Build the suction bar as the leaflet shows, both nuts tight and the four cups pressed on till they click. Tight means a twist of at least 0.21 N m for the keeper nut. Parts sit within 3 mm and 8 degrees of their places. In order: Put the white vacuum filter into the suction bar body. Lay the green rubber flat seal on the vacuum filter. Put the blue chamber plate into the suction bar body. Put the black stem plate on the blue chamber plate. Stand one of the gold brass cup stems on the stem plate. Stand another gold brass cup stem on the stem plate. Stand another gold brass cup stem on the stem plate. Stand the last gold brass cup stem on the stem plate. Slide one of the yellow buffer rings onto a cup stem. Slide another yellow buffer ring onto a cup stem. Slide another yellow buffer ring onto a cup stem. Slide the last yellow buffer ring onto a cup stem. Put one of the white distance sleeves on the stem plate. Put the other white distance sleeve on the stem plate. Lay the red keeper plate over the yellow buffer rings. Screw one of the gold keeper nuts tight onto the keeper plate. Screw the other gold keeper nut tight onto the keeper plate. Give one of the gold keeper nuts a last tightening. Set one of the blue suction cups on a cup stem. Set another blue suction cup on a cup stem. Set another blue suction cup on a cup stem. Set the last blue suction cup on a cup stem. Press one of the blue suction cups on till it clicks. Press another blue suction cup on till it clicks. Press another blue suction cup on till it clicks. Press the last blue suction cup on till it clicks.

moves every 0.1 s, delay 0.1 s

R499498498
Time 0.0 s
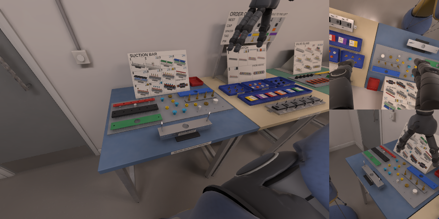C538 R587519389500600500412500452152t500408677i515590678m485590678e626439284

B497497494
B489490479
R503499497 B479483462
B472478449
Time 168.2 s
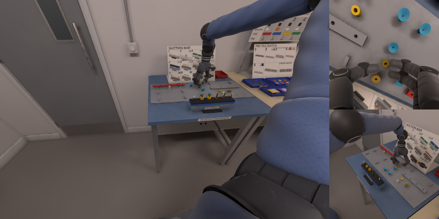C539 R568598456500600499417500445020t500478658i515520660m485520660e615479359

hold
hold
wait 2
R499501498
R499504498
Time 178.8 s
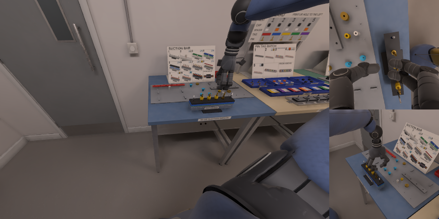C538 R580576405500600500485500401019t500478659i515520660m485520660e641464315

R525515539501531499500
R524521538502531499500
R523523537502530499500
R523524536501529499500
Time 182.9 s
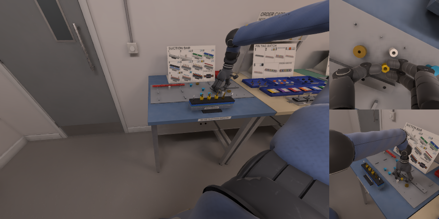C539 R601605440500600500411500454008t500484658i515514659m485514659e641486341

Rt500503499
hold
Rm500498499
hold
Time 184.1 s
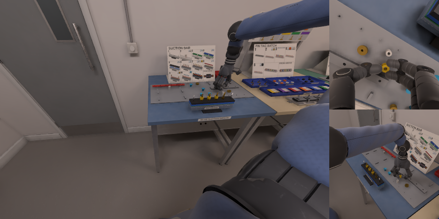C539 R600596436500600501417500444007t500484658i515514660m485513659e641481337

R487472463499472500500
R486472461499470500500
R485472460499470500500
R484473460499469500500
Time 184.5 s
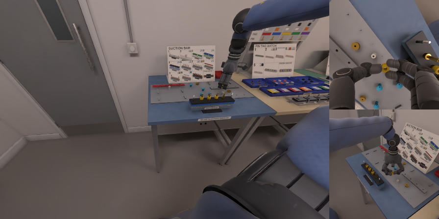C538 R594584420500600501448501415007t500484658i515514660m485513659e643473325

R484476460499469500500e501482471
R484482459499470500500e501485472
R486489464499473500500e503490477
R489495471498478501500e504496484
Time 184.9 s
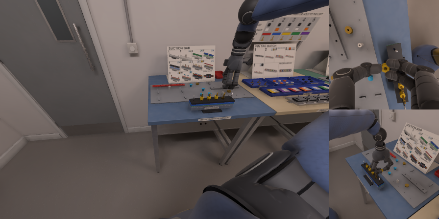C538 R588576404501600502490502400007t500484658i515514660m485513659e644464311

R492501480498485501500
R495505487499491500500
R497503494
hold
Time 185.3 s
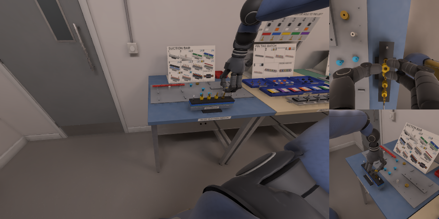C538 R585577396501600501511500401007t500484658i515514660m485513659e645463306

hold
hold
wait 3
R499499498
R499500497
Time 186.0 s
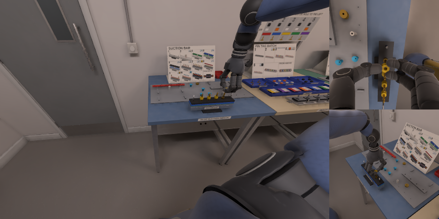C538 R585577396501600500510500401007t500484658i515514660m485513659e645463306

R499502497
R499503498
R500504498
R500504499
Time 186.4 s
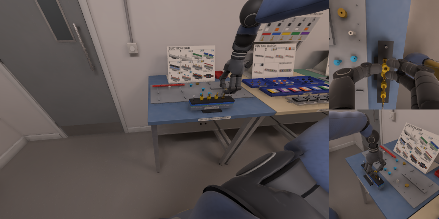C538 R585579396500600500510500401007t500484658i515514660m485513659e645464306

R500504499
R499503499
R499503498
R499504498
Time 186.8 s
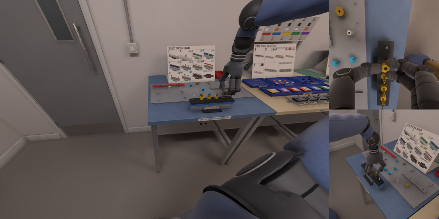C538 R585581396500600500510500401007t500484658i515514660m485513659e646465307

R500504499
R500504499
R499504498t500502500i500497499m500497499
R499504498
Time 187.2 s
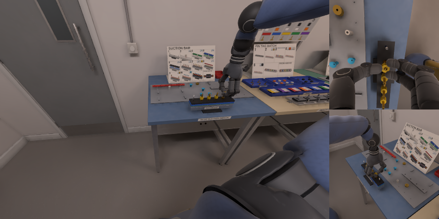C538 R585583396500600500510500401007t500484658i515514660m485513659e646466308

R500504499
R500504499
R500504499t500502500m500498499
R500504499t500501500
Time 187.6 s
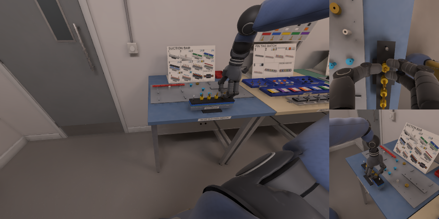C538 R585586396500600500510500401007t500484659i515514660m485513660e647468310

R499504498
R499504498
R499502499
R500500499
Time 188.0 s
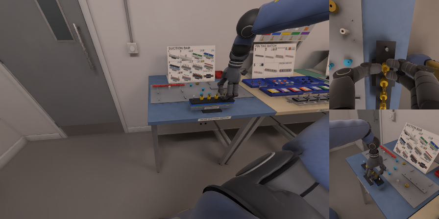C538 R585588395500600500510500401007t500483659i515514660m485513660e648469310

hold
hold
R499499499
Ri500499499m500499499
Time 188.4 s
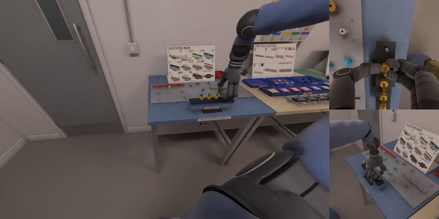C538 R585588395500600500510500401008t500483659i515514660m485513660e648469310

Rt500501500i500500501m500499500
Rt500498500i500502500m500502500
Rt500497500i500503500m500503500
R500498499t500496500i500504500m500505500
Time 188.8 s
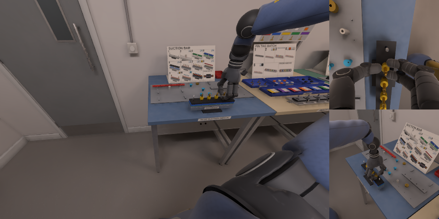C538 R585588396500600500510500401010t500482659i515515660m485514660e648469311

R500497499t500495500i500506500m500506500
R499493499t500497500
R499489498
R500484498i500501500
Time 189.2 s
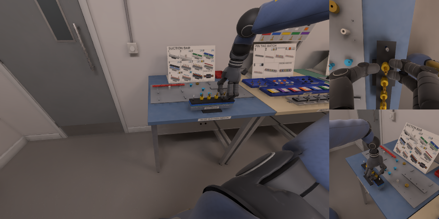C538 R585587396500600500510500401020t500478659i515521660m485520660e648468310

R500479499
R499478499
R499481498
R499487499
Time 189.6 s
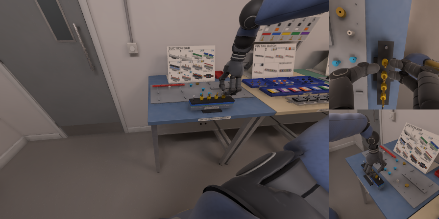C538 R585579395500600500510500401021t500477659i515521660m485520660e646465307

R500493499
hold
hold
R499499499
Rt500497502i500502502m500503503
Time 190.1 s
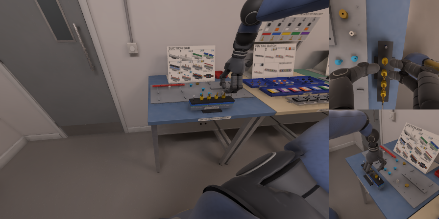C538 R585577396500600500510500401021t500477659i515521660m485520660e645463306

Rt500487511i500517513m500518513
Rt500462520i500542520m500543520
Rt500445516i500556515m500556515
Rt500447505i500549504m500549504
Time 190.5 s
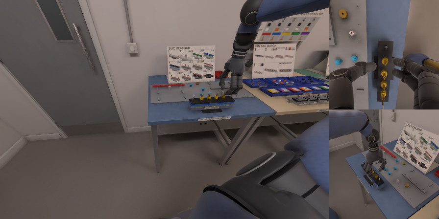C538 R585577396501600500510500401056t500462672i515540674m485540674e645463306

Rt500469498m500528498
Rt500486496i500513497m500513497
Rt500496498m500505499
Rt500498499
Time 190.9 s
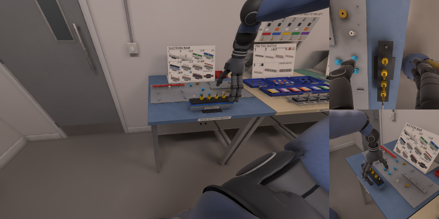C538 R585577396500600500510500401152t500410677i515588679m485588678e645463306

R500496499t500508500i500491500m500491500
R500492499t500513500i500488500m500488500
R500487501t500512500i500489500m500489500
R502485504t500509500i500489500m500489500
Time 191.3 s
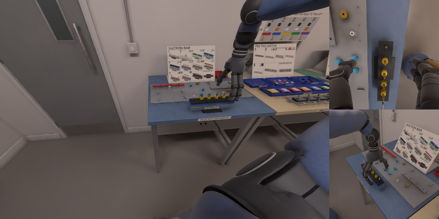C538 R585576396500600500510500401142t500417677i515582679m485582679e645463305

R506488510t500506500i500489500m500489500
R510493517t500505500i500489500m500489500
R513497524t500506500i500489500m500489500
R515499529t500507500i500489500m500489500
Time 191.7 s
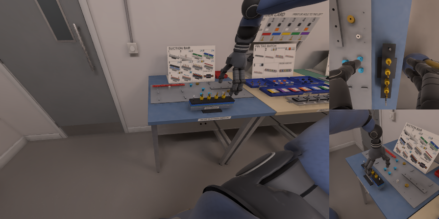C538 R587571401500600500511500401119t500427677i515568678m485569678e642461307

R516500531t500508500i500489500m500489500
R517501532t500508500i500489500m500489500
R517503530t500508500i500489500m500489500
R515507527t500509500i500488500m500488500
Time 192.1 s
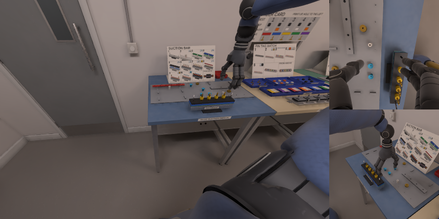C538 R594572414500600499510499401097t500436677i515555678m485555678e638461315

R513513524501499500500t500509500i500488500m500488500
R511521521t500509500i500488500m500488500
R509526517t500509500i500488500m500488500
R506526512t500511500i500487500m500487500
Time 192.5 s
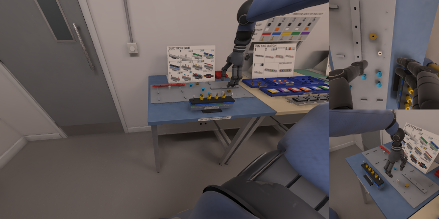C538 R600578426500600499511499401072t500446677i515541678m485541678e636464323

R503522507t500512500i500487500m500487500
R502519502t500512500i500487500m500487500
R500514500t500513500i500494500m500493500
R499509499t500513499i500494499m500494499
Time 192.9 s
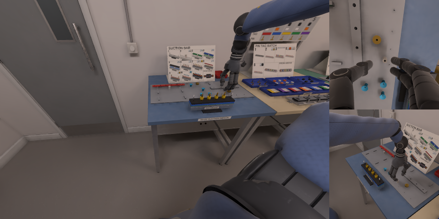C539 R602589430500600499511499401042t500460677i515525679m485525679e637470328

R499504499t500513499m500496499
Rt500503499i500498499m500498499
Rt500502499i500496499m500496499
Rt500503500i500499500m500499500
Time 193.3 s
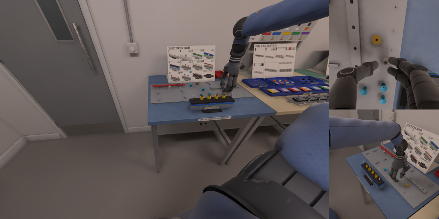C539 R602592430500600500511500401024t500474676i515520678m485520678e638471329

hold
Rt500503501
Ri500501500m500501500
Rt500502499i500498500m500498500
Rt500503500i500500501m500500501
Rt500503499i500499500m500499500
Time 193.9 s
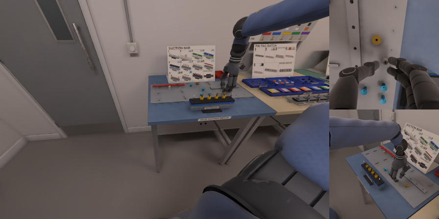C539 R602592430500600500511500401017t500478676i515518678m485518678e638471329

Rt500505499i500497499m500497499
Rt500500501i500501500m500501500
Rt500499501i500501501
Rm500502501
hold
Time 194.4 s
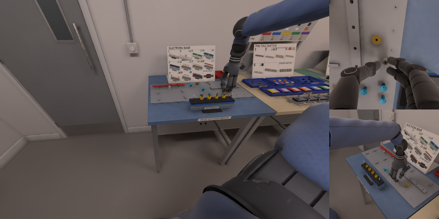C539 R602592430500600500511500401016t500480677i515518678m485518678e638471329

hold
R499501498
R499504498
R500509499
R500513499t500504500i500495500m500495500
